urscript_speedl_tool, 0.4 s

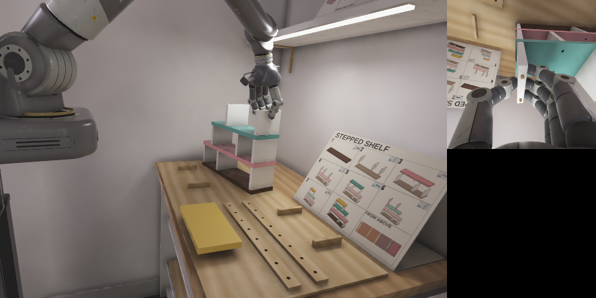R 169 100 978, 22 95 22, -53 -7 84, 8, tips 0 -17 175, 30 13 178, 0 13 178, -30 14 178. Base. Camera 419, 2 25 97, 100 -6 0

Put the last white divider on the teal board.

speedl(in_tool([-0.001, 0.000, -0.001, 0.00, 0.00, 0.00]), a=5)
rq_move(234)
set_thumb([0.000, -0.078, 0.036])
set_index([0.000, 0.047, 0.016])
set_middle([0.000, 0.047, 0.015])
set_ring([0.000, 0.046, 0.016])
set_base([0.000, 0.000, 0.000])
